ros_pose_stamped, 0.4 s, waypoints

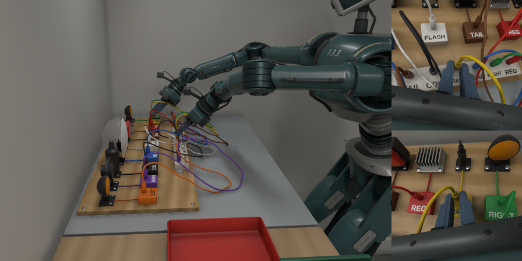R 700 -334 67, 67 24 -70, 34 -94 1, 11. L 584 -91 66, 68 -19 -71, -26 -97 1, 12. Base. Camera 514 1242 494, 1 -95 -30, -100 -1 0
right_pose: {position: {x: 0.6999, y: -0.3336, z: 0.0666}, orientation: {x: -0.909, y: -0.160, z: -0.379, w: 0.063}}
right_gripper: {position: 0.0113}
left_pose: {position: {x: 0.5843, y: -0.0910, z: 0.0661}, orientation: {x: 0.917, y: -0.119, z: 0.377, w: 0.053}}
left_gripper: {position: 0.0116}
base: {forward: 0.0000, left: 0.0000, turn_left: 0.000}

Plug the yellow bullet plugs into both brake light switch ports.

right_pose: {position: {x: 0.6999, y: -0.3333, z: 0.0526}, orientation: {x: -0.911, y: -0.160, z: -0.375, w: 0.064}}
right_gripper: {position: 0.0000}
left_pose: {position: {x: 0.5837, y: -0.0908, z: 0.0518}, orientation: {x: 0.918, y: -0.121, z: 0.374, w: 0.052}}
left_gripper: {position: 0.0002}
